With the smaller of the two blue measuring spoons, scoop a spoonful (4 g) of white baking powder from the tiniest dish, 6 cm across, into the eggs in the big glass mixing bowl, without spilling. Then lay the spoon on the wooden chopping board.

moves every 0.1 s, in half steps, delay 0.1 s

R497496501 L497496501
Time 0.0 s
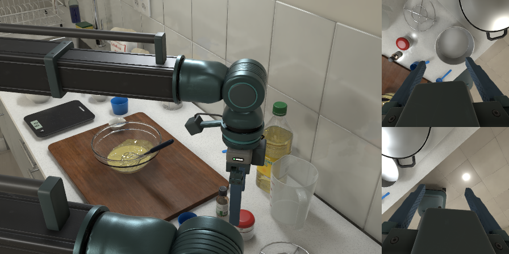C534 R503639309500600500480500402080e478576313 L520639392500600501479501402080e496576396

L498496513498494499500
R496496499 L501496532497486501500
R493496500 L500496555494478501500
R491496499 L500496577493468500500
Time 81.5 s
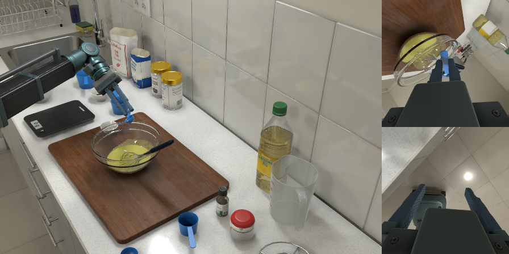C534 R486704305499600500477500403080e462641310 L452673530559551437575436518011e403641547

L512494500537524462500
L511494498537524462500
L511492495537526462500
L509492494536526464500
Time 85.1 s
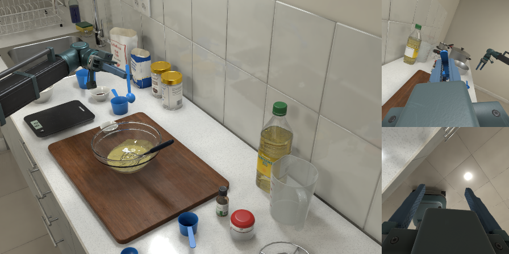C534 R486704305499600500477500403080e462641310 L455644530572504430445442440011e400641551

L529546529466488563500
L526546529466486563500
L525548528466484563500
L522548529466482563500
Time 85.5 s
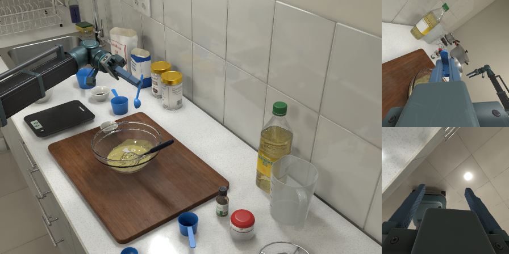C534 R486704305499600500477500403080e462641310 L462654536572521434487410457011e406641556

L518548526467480562500
L516546527467476562500
L513546528468474560500
L510546525469474561500
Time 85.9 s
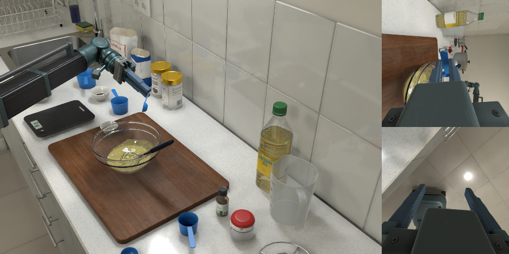C534 R486704305499600500477500403080e462641310 L467665543569538438536408484011e413641560

L506548523471470562500
L503548524472468561500
L497546522475466560500
L492546519477466561500
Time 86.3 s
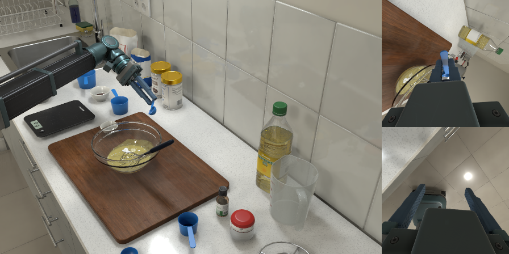C534 R486704305499600500477500403080e462641310 L468676548560556443574434514011e419641563

L487546516479464561500
L481542514482464560500
L479536510485466555500
L480530508488470547500
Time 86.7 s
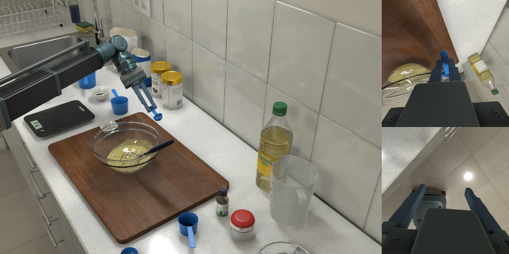C534 R486704305499600500477500403080e462641310 L466686552546572447587476544011e424641564

L482520505493476536500
L486512503496482524500
L490504501498490513500
L496500499
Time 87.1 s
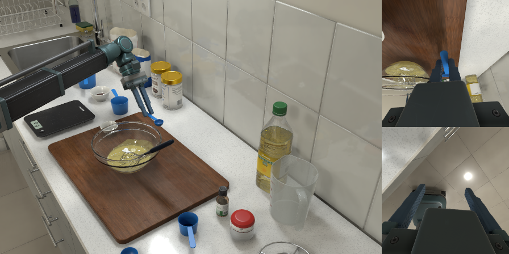C534 R486704305499600500477500403080e462641310 L463691554536579451581500559011e427641563

hold
hold
hold
hold
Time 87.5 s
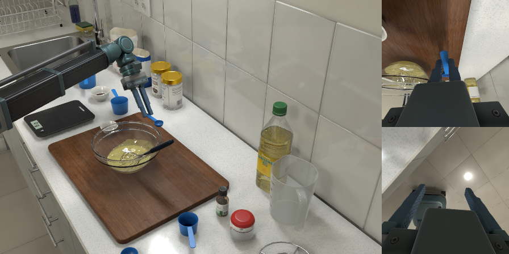C534 R486704305499600500477500403080e462641310 L463691554535580451581501559011e427641563

hold
hold
hold
R498502499 L497500498
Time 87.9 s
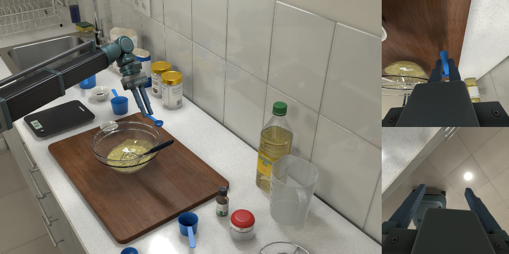C534 R486704305499600500477500403080e462641310 L463691554535580451581501559011e427641563

R498516499e500518500 L497512498e500518500
R498532499e500534500 L498530499e500534500
R497544498e500542500 L498542499e503542499
R497548498e500544500 L498546499e502544497
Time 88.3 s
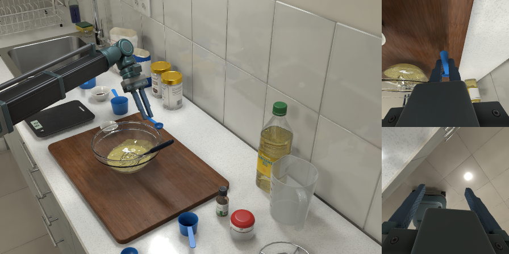C534 R486709305499600500477500403080e462647310 L463696554535579451581500559011e427647563

R498542499e500544500 L497540498e500544500
R498530499e500532500 L497526498e499532502
L498510499e499514502
hold
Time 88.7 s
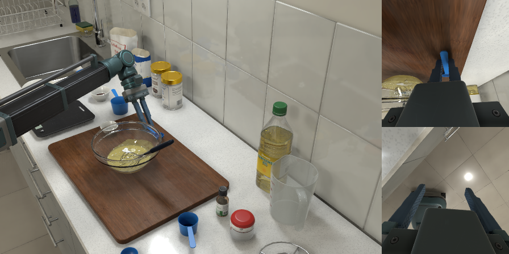C534 R486717305499600500477500403080e462654310 L462704554535579451581501559011e427654563

hold
hold
L497496498500500500519
hold
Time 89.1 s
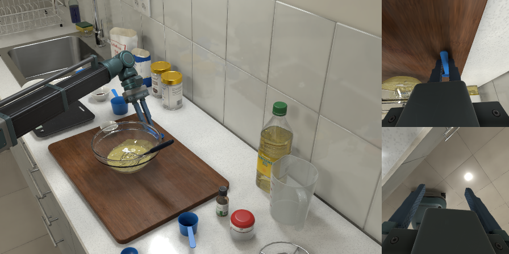C534 R486717305499600500477500403080e462654310 L463704554535580451581500559011e427654563

hold
hold
hold
hold
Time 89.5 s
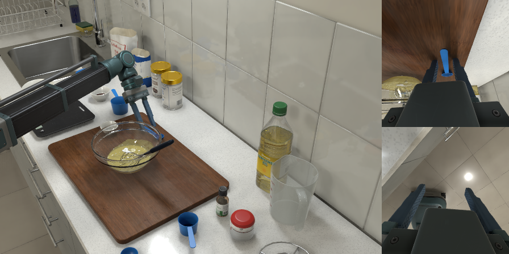C534 R486717305499600500477500403080e462654310 L462704553535580451581501559030e427654563

hold
hold
L498494499
R498488499e500492500 L498486499e502492501
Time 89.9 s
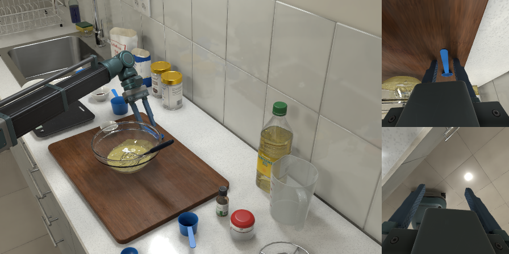C534 R486717305499600500477500403080e462654310 L462704554535580451581501559030e427654563

R498474499e500478500 L498472499e502478501
R498460499e500464500 L498458499e499464502
R497448498e500458500 L497446498e498458503
R497440498e500456500 L497438498e496456507
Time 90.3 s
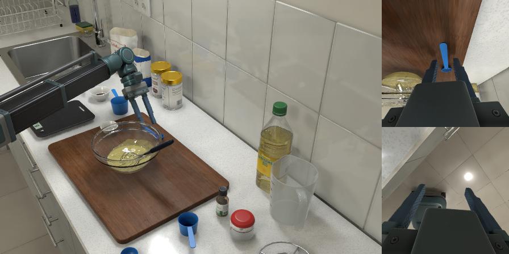C534 R486711305499600500477500403080e462647310 L463698554535579450581501559030e427647564

R498440499e500456500 L498440499e497456505
R498440499e500456500 L498444499e499456504
R498442499e500456500 L498446499e499456502
R497440498e500456500 L498444499e499456502
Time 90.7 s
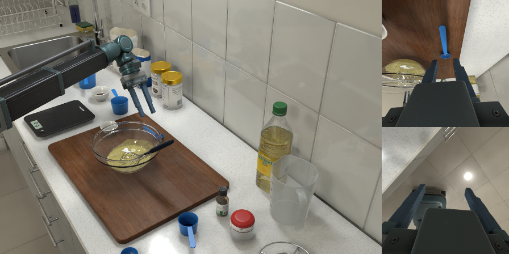C534 R486701305499600500477500403080e462637310 L463688554536578449581501559030e426637564

R497442498e500456500 L497446498e500456500
R498444499e500456500 L497448498e500456500
R498452499e500456500 L498456499e502456497
R498466499e500468500 L498468499e504468498
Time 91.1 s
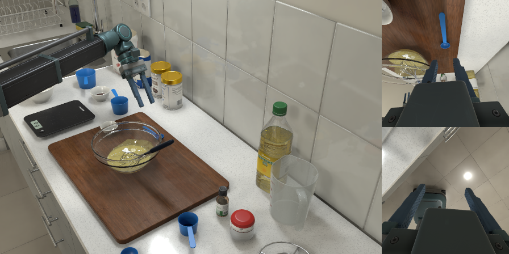C534 R486691305499600500477500403080e462627310 L462678554536579450581501559030e427627564

hold
hold
hold
hold
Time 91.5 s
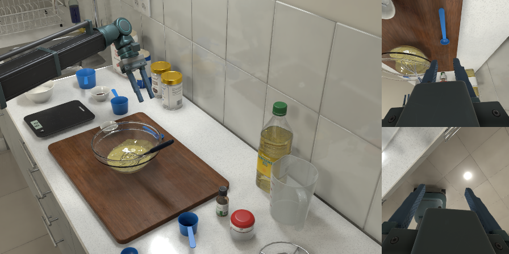C534 R486688305499600500477500403080e462625310 L463676554535579451581501559030e427625563

hold
hold
hold
hold
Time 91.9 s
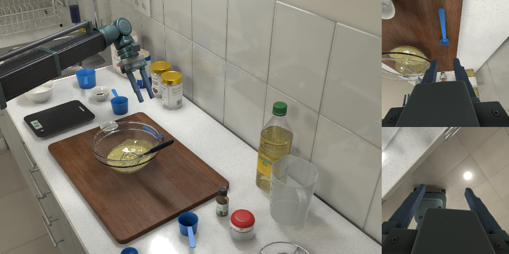C534 R486688305499600500477500403080e462625310 L463676554535579451581501559030e427625563

hold
hold
hold
hold
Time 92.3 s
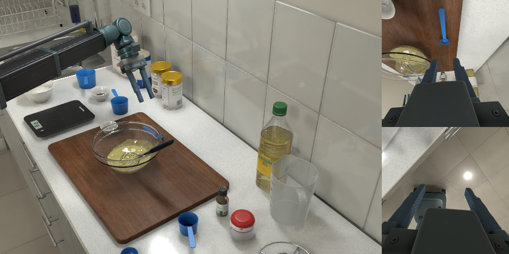C534 R486688305499600500477500403080e462625310 L463676554535579451581501559030e427625563

hold
hold
hold
hold
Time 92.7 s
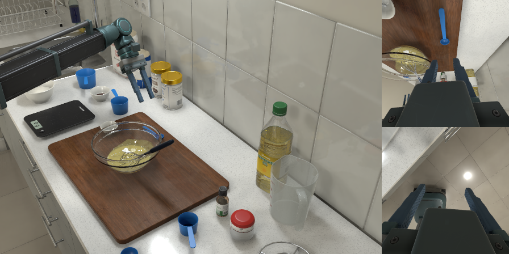C534 R486688305499600500477500403080e462625310 L463676554535579451581501559030e427625563

done
